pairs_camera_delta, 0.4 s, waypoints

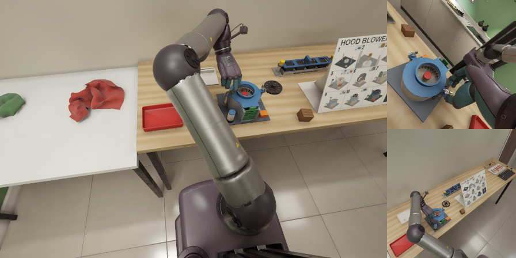R 147 -169 712, 2 56 83, 44 74 -52, 22, tips 15 27 124, 23 64 125, 6 66 125, -10 41 62, -21 39 56. Base. Camera 646, 0 -52 -86

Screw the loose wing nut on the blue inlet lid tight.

position x=-4 y=-2 z=+0 rotation rx=-0.1 ry=-31.2 rz=-52.3 grip=+1 thumb thumb_x=+0 thumb_y=+0 thumb_z=+0 index index_x=+1 index_y=+1 index_z=+0 middle middle_x=+0 middle_y=+1 middle_z=+0 ring ring_x=+0 ring_y=+0 ring_z=+3 little little_x=+0 little_y=+0 little_z=+4 | base forward=+0 left=+0 turn_left=+0.0
